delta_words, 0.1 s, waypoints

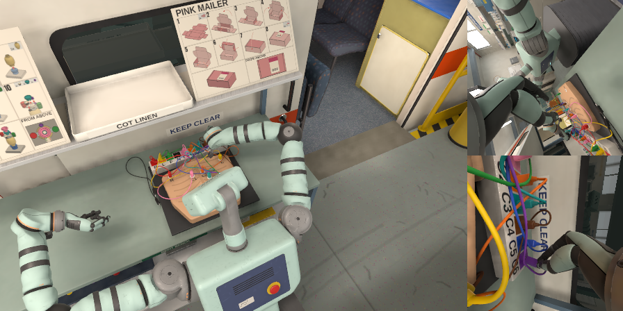R -83 1005 972, 43 77 46, -66 -8 74, 0, tips 11 35 104, 14 42 105, 6 37 53. L -452 898 504, 41 51 76, -88 0 48, 16, tips 13 -19 104, 13 -60 106, 5 -36 62. Base. Camera 1096, -1 76 65, 100 2 0

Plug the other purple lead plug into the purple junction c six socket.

R right 2 down 11 away 3 tipaway 0 open 1t504520491i504478489m500500501 L right 1 away 2 tipaway 0 open 1t500500500i500499499m500500499 B500500500
